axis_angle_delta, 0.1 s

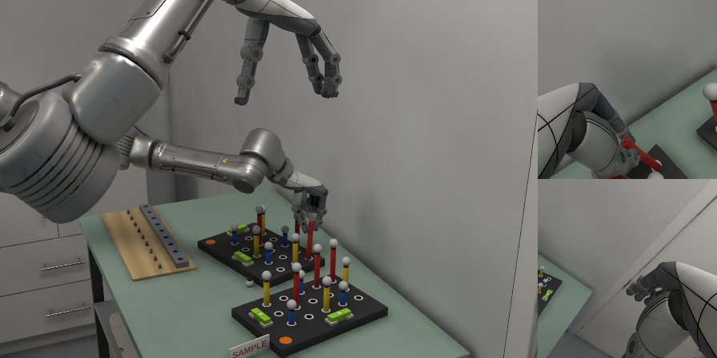R 538 -427 564, 0 0 -100, 100 0 0, 104, tips 9 -10 133, 25 112 135, 7 113 135, -11 113 131. L 836 58 104, 5 -1 -100, -100 -2 -5, 0, tips 17 -38 134, 17 -61 135, 7 -49 67, -11 -47 60. Base. Camera 148 -1282 792, 37 86 -36, 92 -40 0

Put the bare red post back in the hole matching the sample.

right position: 0.0 0.0 0.0
left position: -0.1 0.0 -0.2; rotation: 0.26 0.96 0.10 0.1; gripper: 0.0; thumb: 0.0 -1.3 -0.4; index: 0.2 1.3 -0.5; middle: 0.0 0.0 0.0; ring: 0.0 0.0 0.0
base: 0.0 0.0 0.0
